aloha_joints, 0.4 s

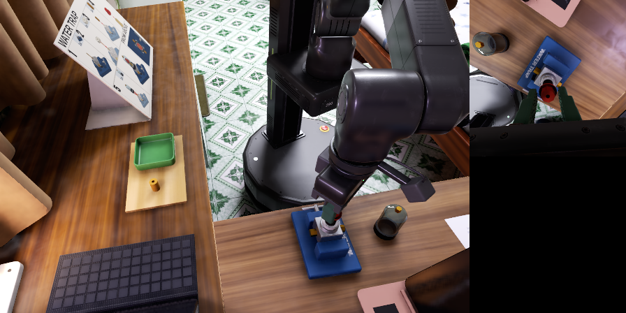R joints 33 50 55 0 76 128, 553 -402 883, 0 0 -100, 33 -95 0, 31. Torso joints 347. Camera 730 -655 1335, -61 26 -75, 45 89 -6
[0.580, 0.865, 0.954, -0.002, 1.325, 2.230, 0.29, 0.347]

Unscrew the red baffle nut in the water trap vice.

[0.581, 0.867, 0.953, -0.001, 1.326, 2.597, 0.29, 0.347]
